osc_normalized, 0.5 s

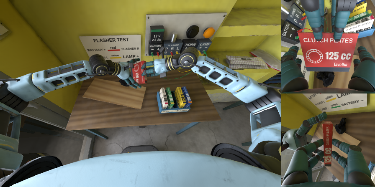R 509 -55 254, 34 72 -61, 37 -70 -62, 15, tips 18 -16 129, 19 15 130, -19 15 130, -19 -16 130. L 524 -10 226, 36 -71 -61, -86 0 -51, 112, tips 19 78 124, 19 -78 124, -19 -79 123, -19 77 125. Base. Head -4 56. Camera 125 -5 618, 55 -3 -83, -6 -100 0

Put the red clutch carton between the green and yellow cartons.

[-0.017, -0.039, 0.023, -0.002, 0.004, -0.014, 1.00, 0.000, 0.000, 0.000, 0.000, 0.000, 0.000, 0.000, 0.000, 0.000, 0.000, 0.000, 0.000, -0.072, 0.160, 0.114, 0.000, 0.000, 0.000, -1.00, 0.000, -0.023, 0.017, 0.000, 0.038, 0.027, 0.000, 0.050, 0.038, 0.000, -0.020, 0.015, 0.000, 0.000, 0.000, 0.000, 0.000]
